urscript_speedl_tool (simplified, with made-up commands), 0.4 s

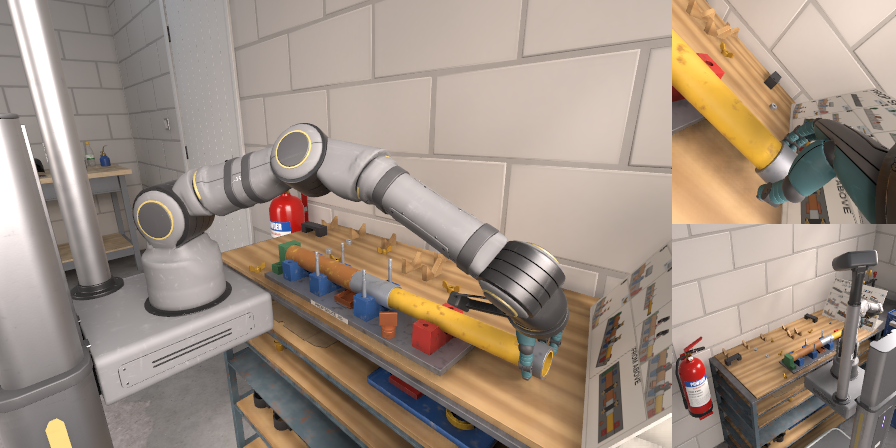R 275 338 437, 11 99 9, 74 -14 66, 54, tips 13 6 104, 17 72 106, 3 72 105. Base. Camera 411, -1 28 96, 100 4 0

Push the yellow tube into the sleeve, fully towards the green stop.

speedl(in_tool([0.000, 0.000, 0.000, 0.00, 0.00, 0.00]), a=5)
rq_move(166)
set_thumb([0.000, 0.029, 0.000])
set_index([0.000, -0.032, 0.000])
set_middle([0.000, -0.025, -0.001])
set_base([0.000, 0.000, 0.000])
